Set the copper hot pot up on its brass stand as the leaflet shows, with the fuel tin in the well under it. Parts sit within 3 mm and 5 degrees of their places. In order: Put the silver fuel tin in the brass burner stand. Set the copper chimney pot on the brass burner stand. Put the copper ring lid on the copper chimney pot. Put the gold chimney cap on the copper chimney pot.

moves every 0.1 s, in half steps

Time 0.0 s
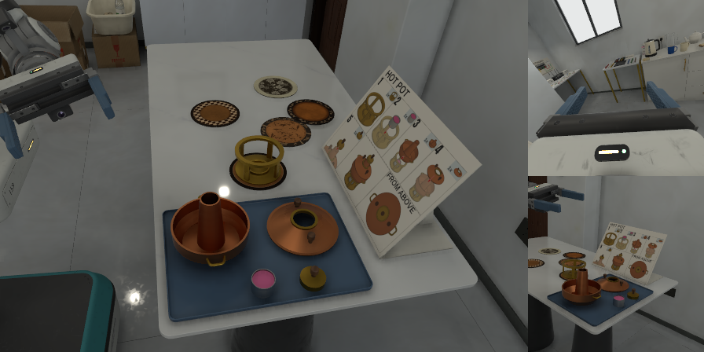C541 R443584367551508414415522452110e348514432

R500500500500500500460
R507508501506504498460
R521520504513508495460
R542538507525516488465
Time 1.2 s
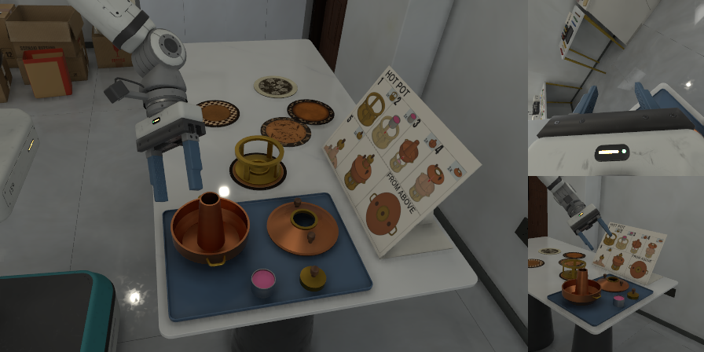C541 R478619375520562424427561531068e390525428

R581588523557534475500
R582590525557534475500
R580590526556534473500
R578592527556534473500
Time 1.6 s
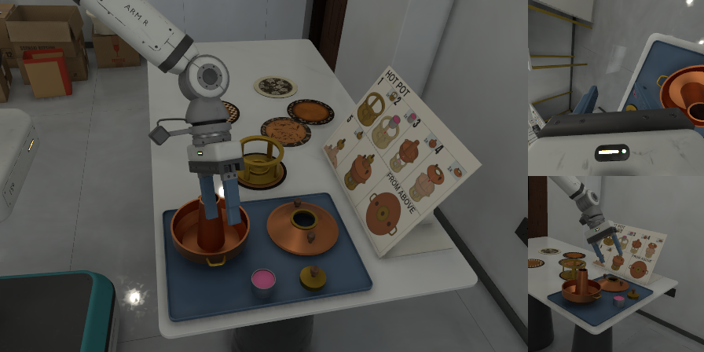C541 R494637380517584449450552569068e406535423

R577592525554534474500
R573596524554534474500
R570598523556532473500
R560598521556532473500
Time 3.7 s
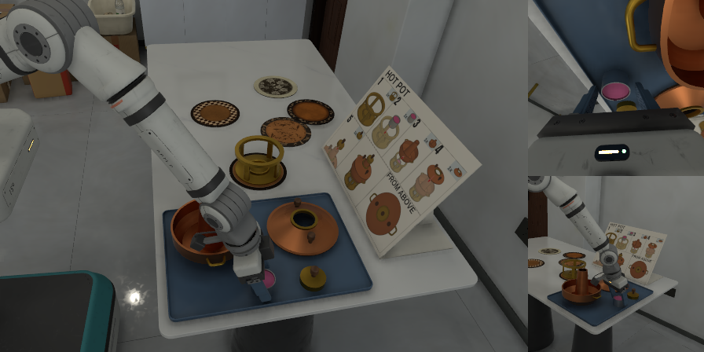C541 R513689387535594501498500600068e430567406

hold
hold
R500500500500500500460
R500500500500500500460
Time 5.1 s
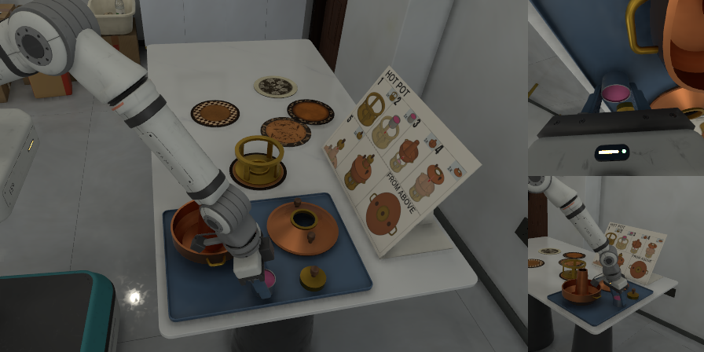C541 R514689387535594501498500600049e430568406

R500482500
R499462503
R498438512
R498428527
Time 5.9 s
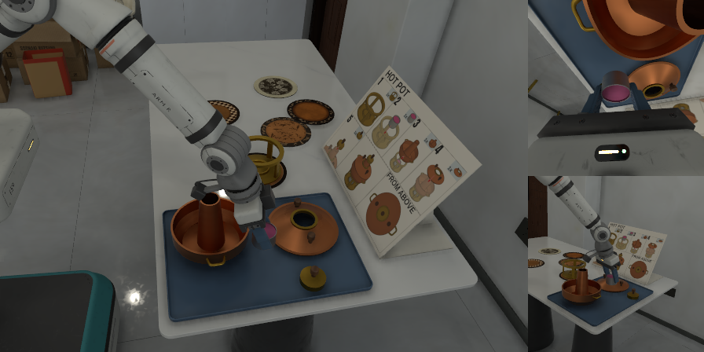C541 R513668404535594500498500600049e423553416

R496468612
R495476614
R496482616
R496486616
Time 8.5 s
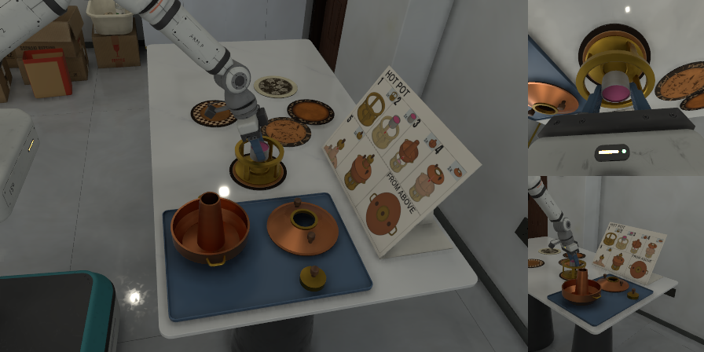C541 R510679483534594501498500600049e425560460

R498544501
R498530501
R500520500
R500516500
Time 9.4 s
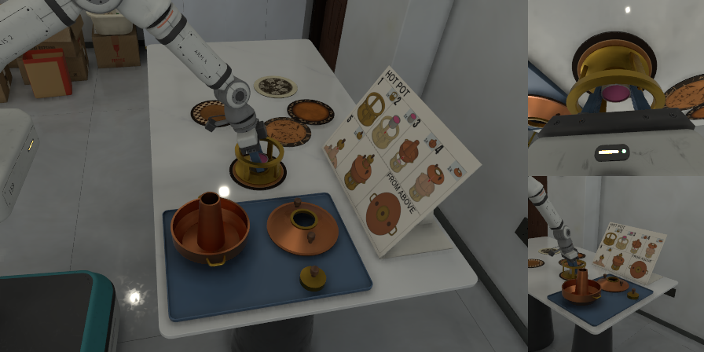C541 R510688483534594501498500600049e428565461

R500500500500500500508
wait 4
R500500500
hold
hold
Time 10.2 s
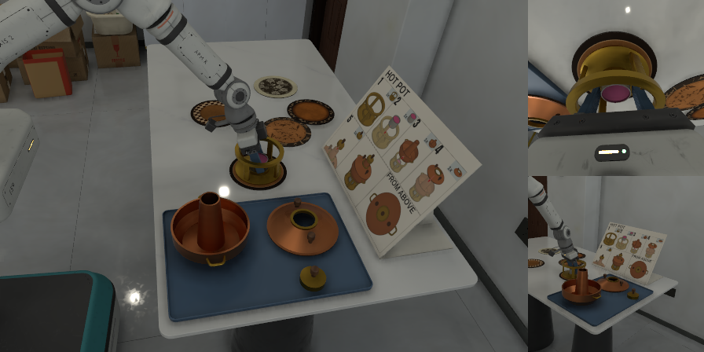C541 R510688483534594501498500600057e429566461

R500482500
R500460500
R499432498
R497416497
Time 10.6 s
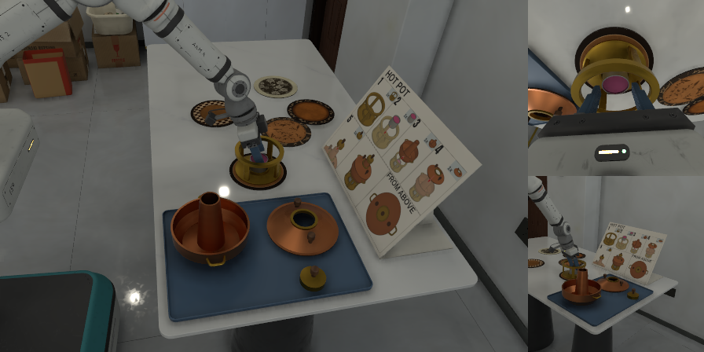C541 R510681483534594501498500600057e426561460

R493410488
R489414472501500502512
R481422447
R472430427
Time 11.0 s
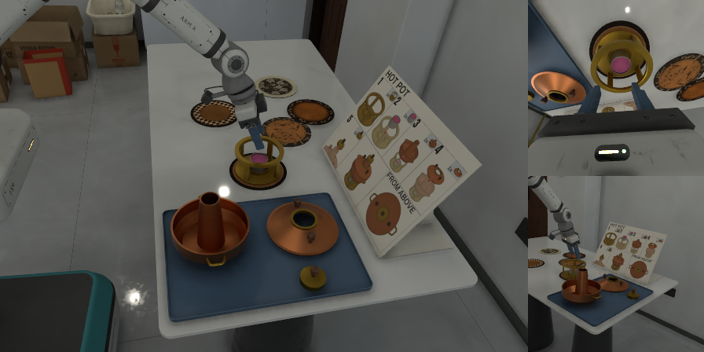C541 R508664477534594501498499600060e419550455

R466440410
R462450401
R460462396498500501500
R459468394
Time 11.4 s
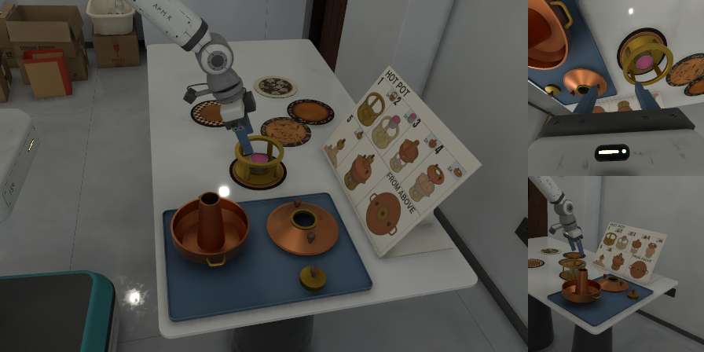C541 R502654461534594502497499600069e410538444

R459474394
R458480392
R458488392
R458494392
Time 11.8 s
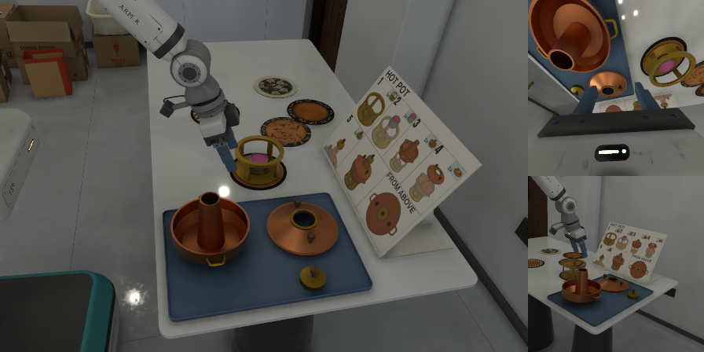C541 R493649439534594501497500600069e402532434

R460502397
R464510407
R473518433
R483520459
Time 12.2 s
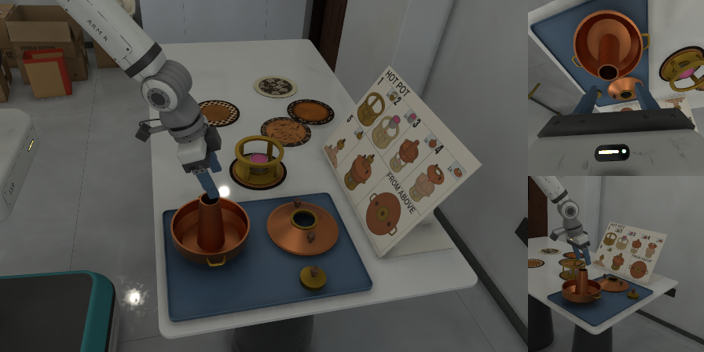C541 R485650418534594501497499600069e399530426

R493514483
R498506494
hold
hold
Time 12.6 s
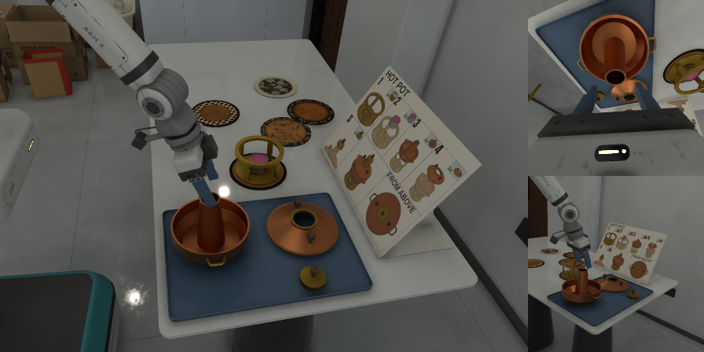C541 R484652416534594501497500600069e400530424

R500510500
R500522500
R501536502
R503546501
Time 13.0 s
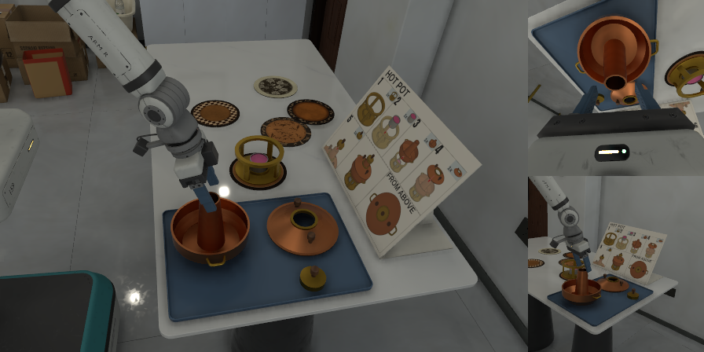C541 R484656416534594501498500600069e402532424

R500548500
R499544498
R500532500
R500524500
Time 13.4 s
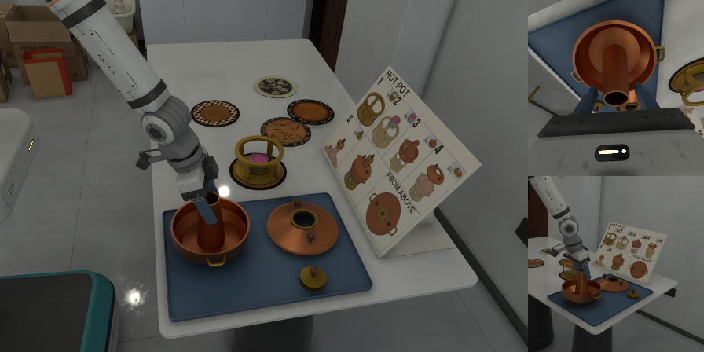C541 R484665416533594501498500600069e408536423

hold
hold
R500498500
R500500500499500498460
R500500500499500498460
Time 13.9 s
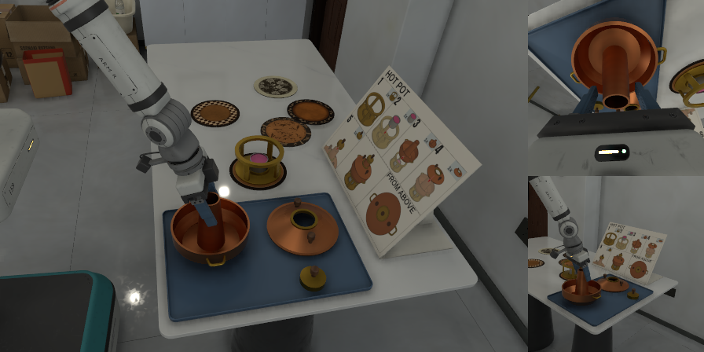C541 R484667416534594501498500600066e409537423

R500500500500498500460
R500498500500498500460
R500500500500500500460
R500500500500502500490
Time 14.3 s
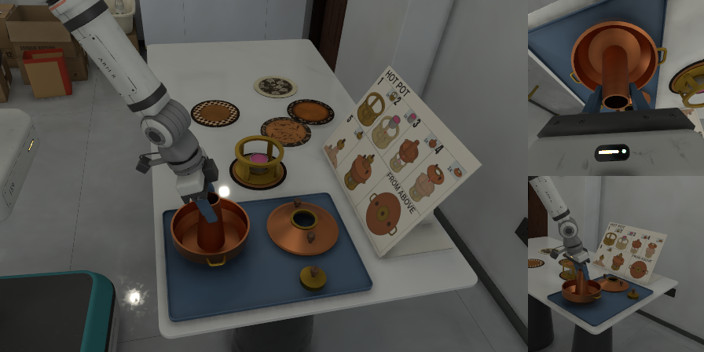C541 R484667416534594501497500600048e409537423

R500500500500500500490
R500500500500500500490
hold
hold
hold
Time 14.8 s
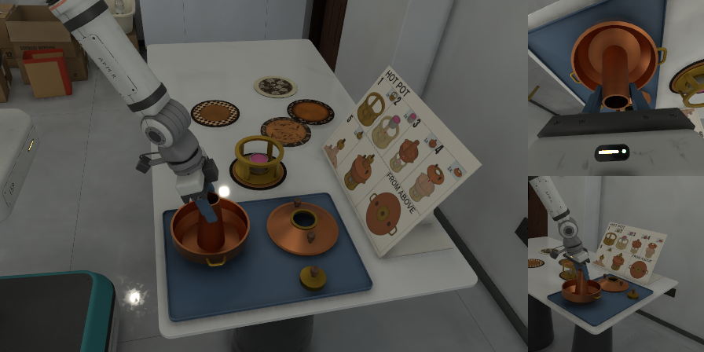C541 R484667416534594501497500600047e409537423

hold
R500482500
R501462502
R504436509
R507418523
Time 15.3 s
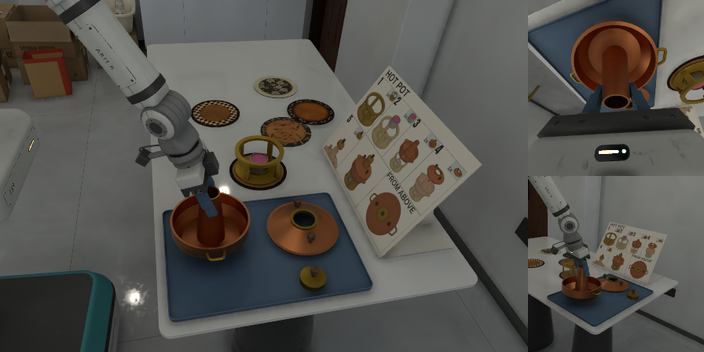C541 R484663416534594501497500600047e405534424

R518416544
R526428565
R532444584
R537458597
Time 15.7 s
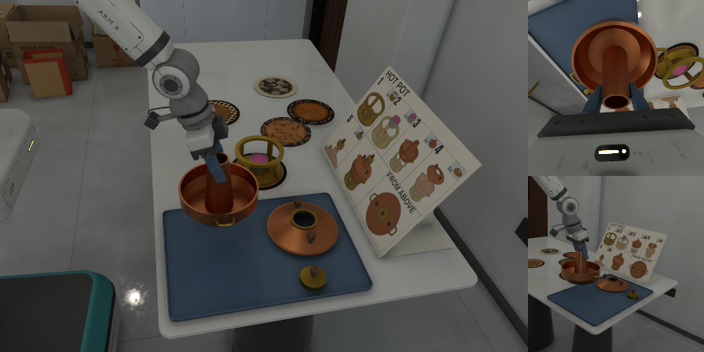C541 R489647428534594501497500600047e399530430

R540468604
R541478606
R541486606
R541492606
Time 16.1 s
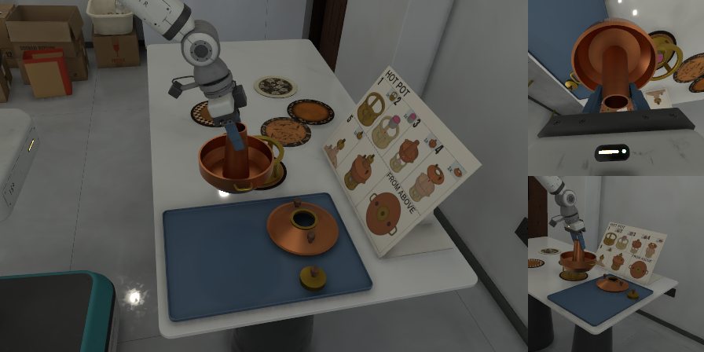C541 R496643447534594500497501600047e403532440

R542496608
R539500607
R538500603
R534502594
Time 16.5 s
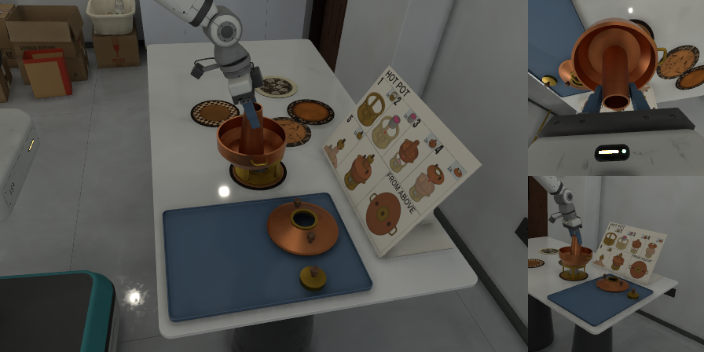C541 R506643471534594500497501600047e409539450

R528500573
R519500551
R510496524
hold
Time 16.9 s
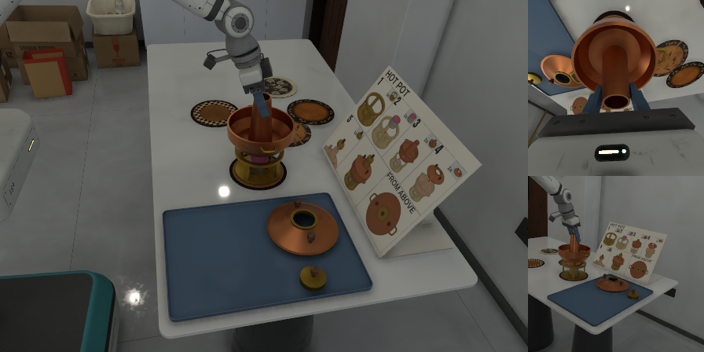C541 R511644483534594501497500600047e413544456

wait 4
R497494499
hold
hold
hold
R497504499
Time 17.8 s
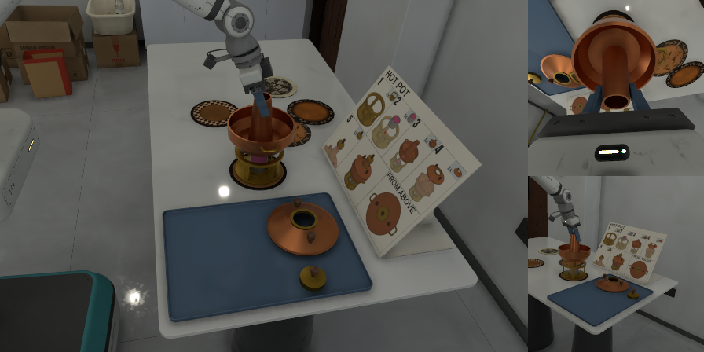C541 R511644483534594501497500600047e413544456

R497516499
R497522499
R498522501
R497518499
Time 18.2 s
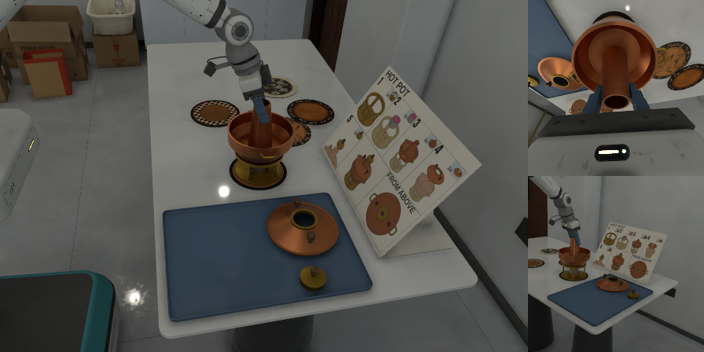C541 R510649483534594501497500600047e414545456

R497514499
hold
R498498501
hold
hold
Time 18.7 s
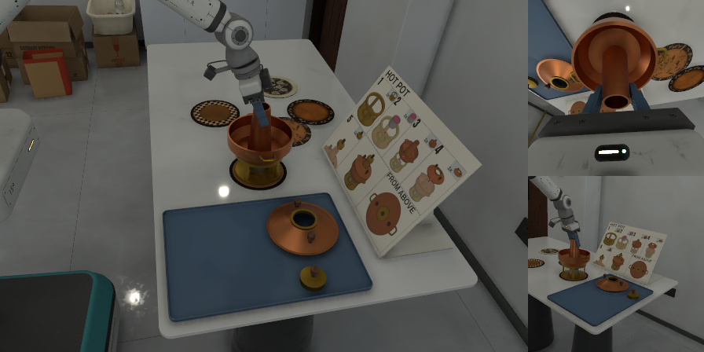C541 R510651483534594501497500600047e415546456

hold
R499498498500500500515
hold
hold
hold
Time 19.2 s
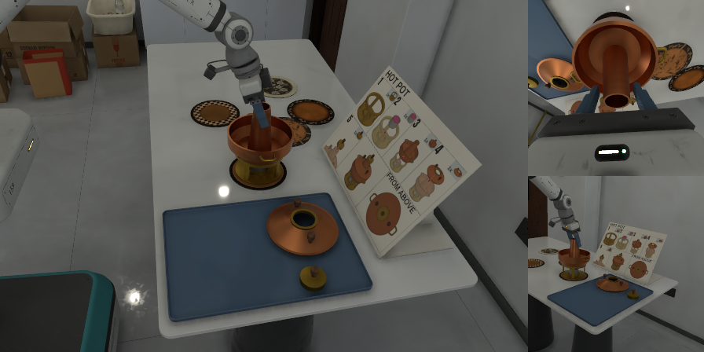C541 R510650482534594501497500600062e415546456

R498502501
hold
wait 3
R500482500
R500462500
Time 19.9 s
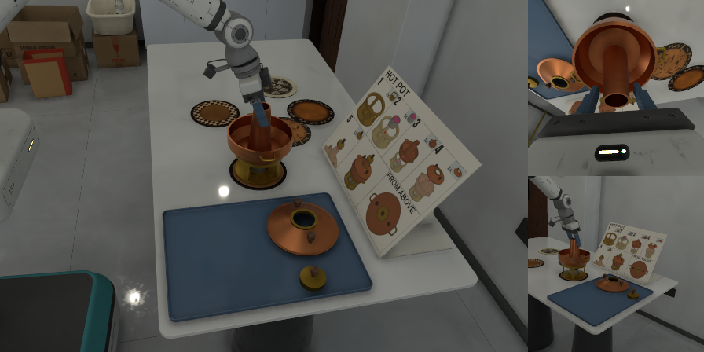C541 R510650483534594501497500600062e415546456

R499442498
R500436496
R508444482500498500500
R517458463500496500463
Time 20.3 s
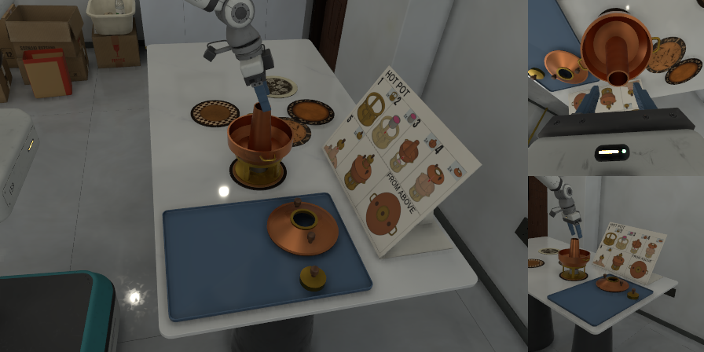C541 R511637480534594501496500600062e411542454

R527480435500496500500
R538494413499494498500
R542512403499494498500
R545524398499494498500
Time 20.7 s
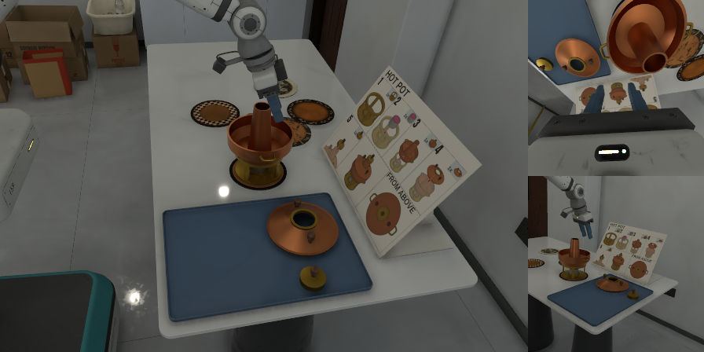C541 R519637463535594502492500600039e414543447

R545534398500494500500
R543538398500494500500
R542546401499492498500
R541552405499492498500
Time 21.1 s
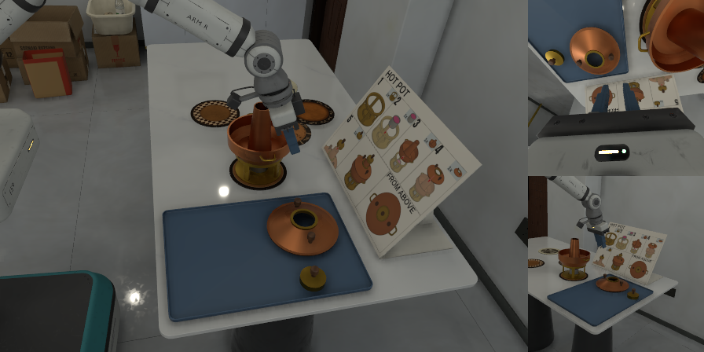C541 R528646443535594504487500599025e422550437

R540556408501494497500
R539562411501494497500
R536568414499494498500
R535574421499494498500
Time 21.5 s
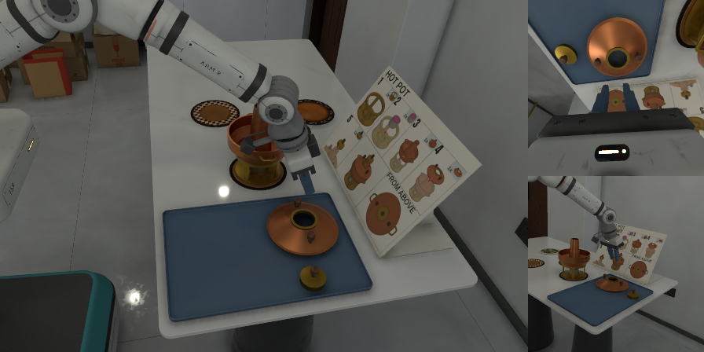C541 R535659425535593506483500599025e430561428

R529582434499494498500
R522582448499494498500
R513570469499494498500
R507550484
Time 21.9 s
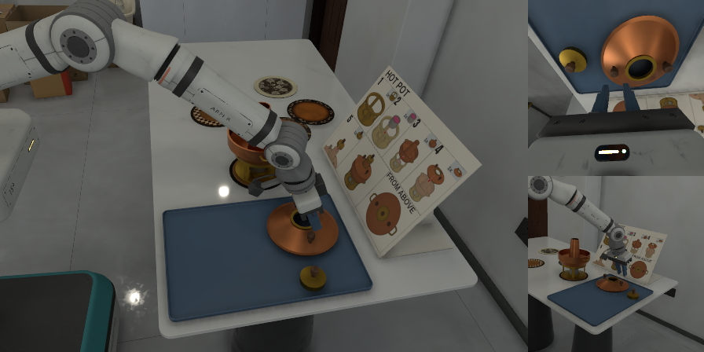C541 R540674416535593508478500598025e437574421

R502526495
hold
hold
hold
R498508501
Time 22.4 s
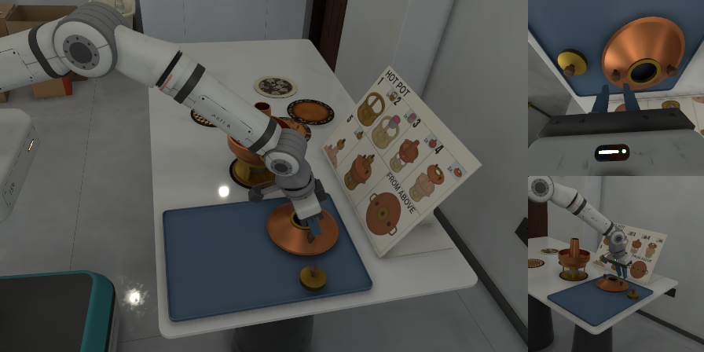C541 R540676416536593507479500598025e438576421

R501518502
R501530502502500499500
R501532502
R497528499
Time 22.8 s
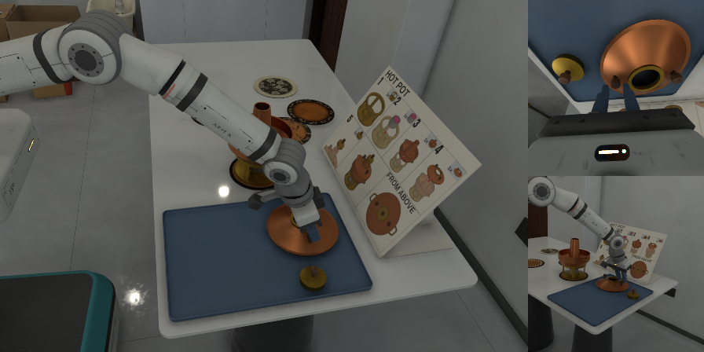C541 R540682416536593508479500598025e439579421

R498522501
R500512500
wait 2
R500500500500500500475
hold
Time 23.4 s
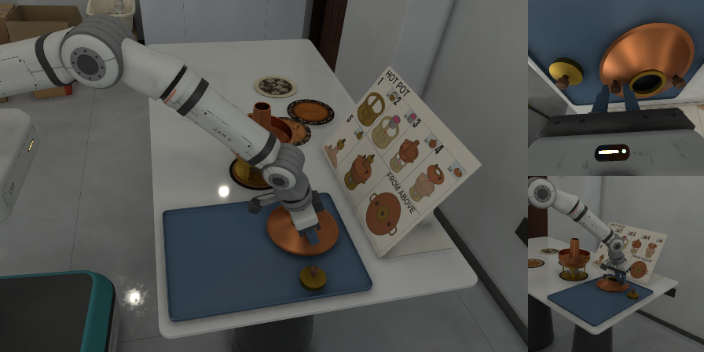C541 R540684416536593508479500598025e440581421

hold
hold
hold
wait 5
R502502499
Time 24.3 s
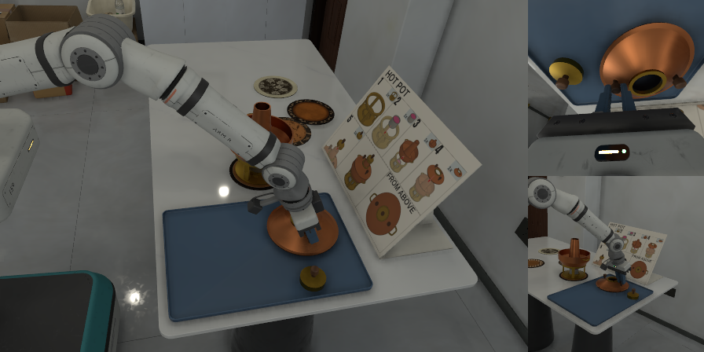C541 R540684416536593508478500598017e440581421

hold
hold
R500502500
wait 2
R500484500
R500464500
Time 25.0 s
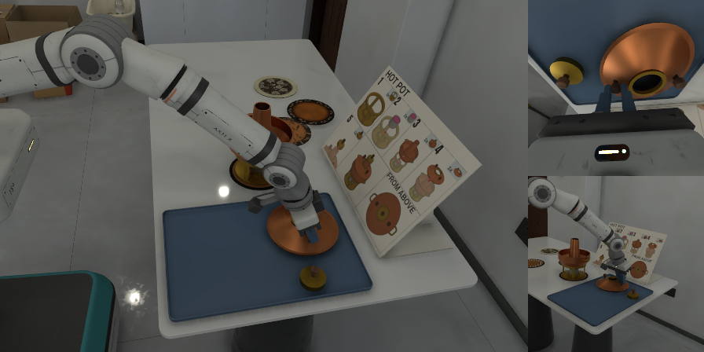C541 R540683416536593508478500598017e440581421

R499428503
R496404506
R496388510
R491386515
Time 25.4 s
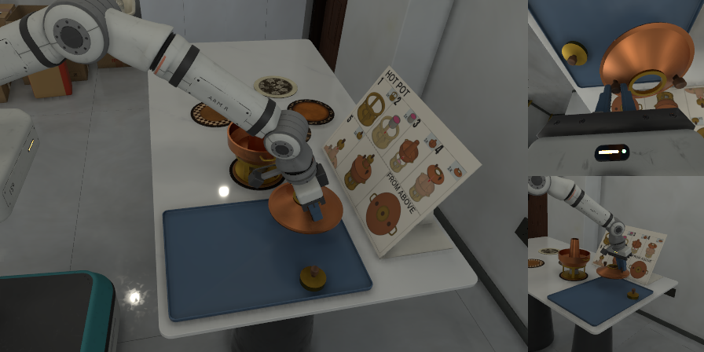C541 R540667417536593508479500598017e435571422

R488386522
R485388532
R479392543
R472400553
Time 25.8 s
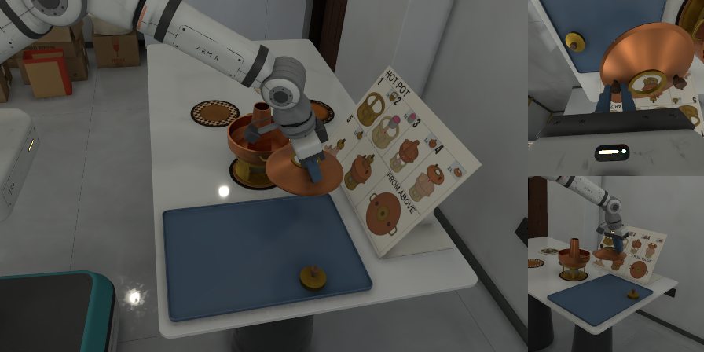C541 R537645423536593508479500598017e428558425

R464414566
R459428579
R455446590
R451460596
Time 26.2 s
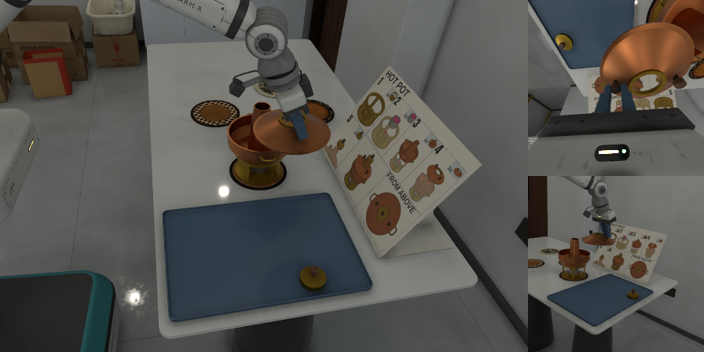C541 R527629440536593508479500598017e419546433

R448478601
R446490602
R448502599
R453508591
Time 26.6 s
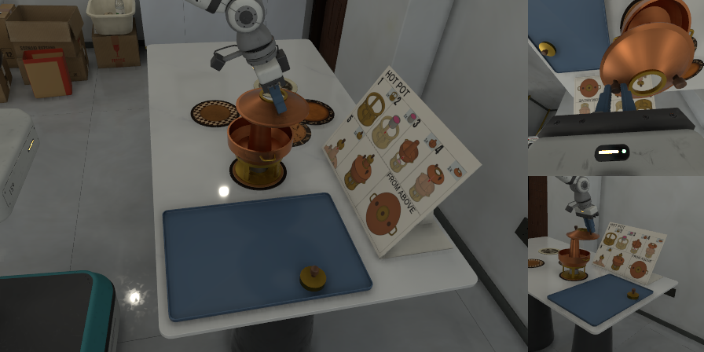C541 R517628461537593508479500598017e411539441

R464510571
R475508549
R486502523
hold
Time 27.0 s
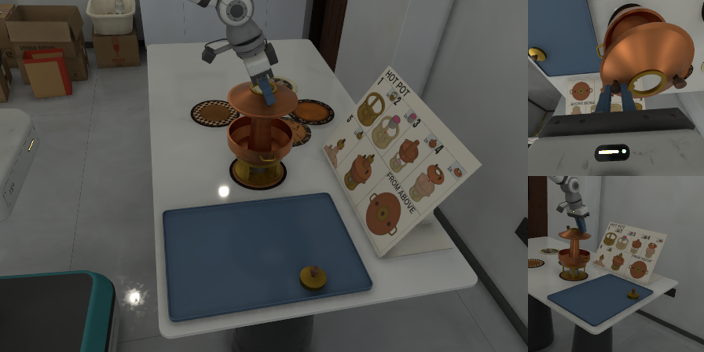C541 R512629469536593508479500598017e408537446

hold
hold
R500498500
R500500500
R500512500
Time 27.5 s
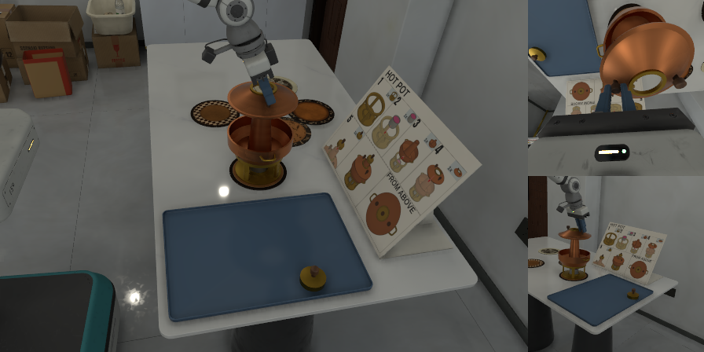C541 R513629469536593508478500598017e408537446

R500528500503500501500
R500550500
R500568500
R498576501
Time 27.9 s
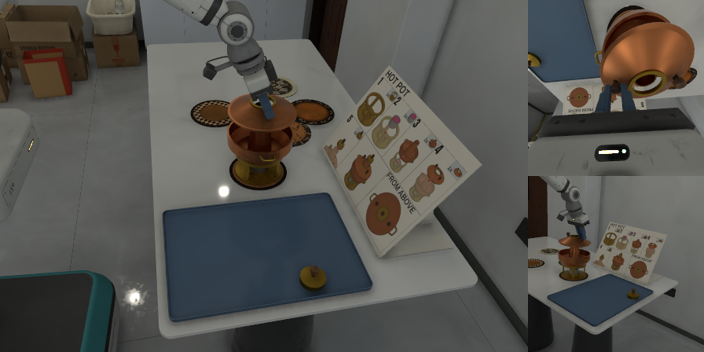C541 R513641469536593509479499598017e411540447

R499572503
R498556501
R500540500
R500526500
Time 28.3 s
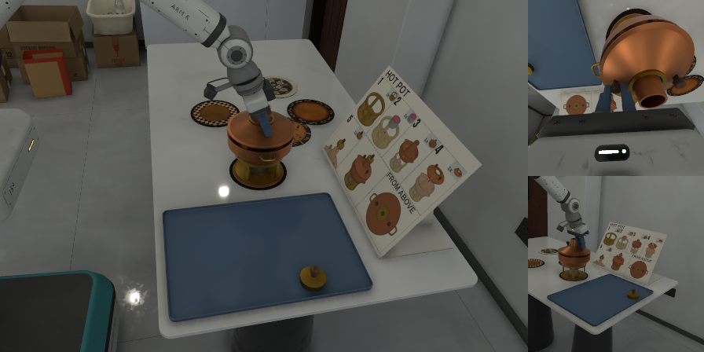C541 R513652469536593509479499598017e416544448

R498518501
R498510501
hold
R500500500
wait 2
R500500500500502500510
